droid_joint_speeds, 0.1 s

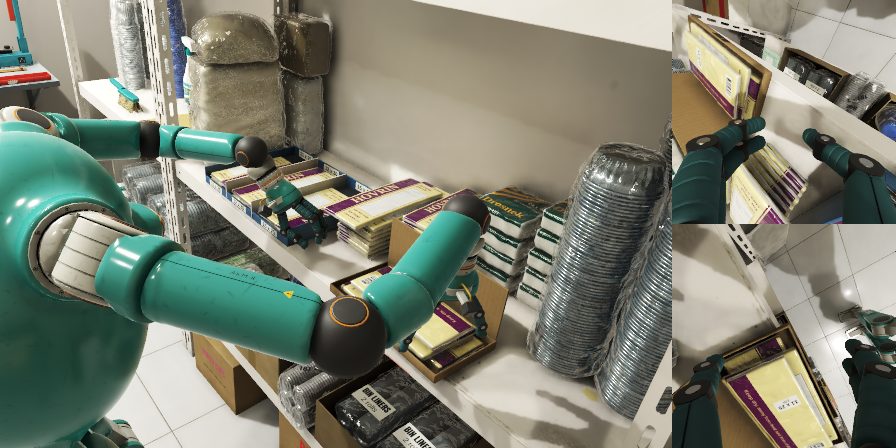R joints 64 75 -40 82 85 -97 -135, 510 -434 945, 1 1 -100, -90 43 0, 126, tips 0 -76 145, 12 74 147, -12 74 146. L joints 74 43 -56 102 67 -60 2, 528 -26 924, 31 -55 -78, -26 74 -62, 40, tips 0 29 145, 12 -28 147, -12 -28 147. Torso joints 463. Base. Camera -99 -860 1564, 56 67 -50, 78 -62 5

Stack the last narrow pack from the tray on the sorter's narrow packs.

[-0.01, -0.01, -0.01, -0.01, 0.00, 0.01, -0.01, 0.00, 0.000, 0.000, 0.000, 0.000, 0.000, 0.000, 0.000, 0.000, 0.000, -0.24, -0.41, 0.17, -1.02, 1.34, 0.79, -2.09, 0.68, 0.000, 0.000, 0.000, 0.000, 0.000, 0.000, 0.000, 0.000, 0.000, 0.003, 0.000, 0.000, 0.00]
